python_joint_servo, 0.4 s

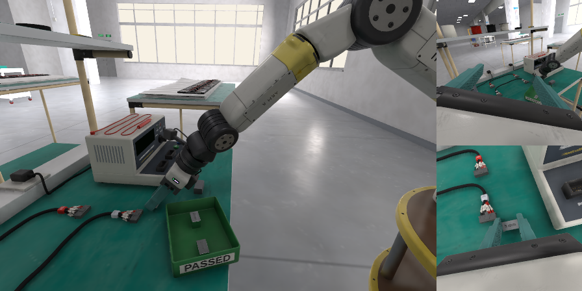R joints -5 53 -8 83 139 -7 41, 855 -157 22, 63 -3 -78, -4 -100 0, 34. L joints 40 4 0 140 101 71 9, 538 236 326, 85 -51 -7, -51 -79 -34, 110. Camera 659 287 365, 6 -93 -37, -100 -8 3
right.servo_j([-0.085, 0.932, -0.131, 1.443, 2.431, -0.115, 0.708])
right.gripper.move(0.034)
left.servo_j([0.707, 0.062, 0.004, 2.436, 1.756, 1.247, 0.150])
left.gripper.move(0.110)

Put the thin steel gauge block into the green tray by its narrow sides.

right.servo_j([-0.081, 0.846, -0.084, 1.477, 2.422, -0.182, 0.700])
right.gripper.move(0.000)
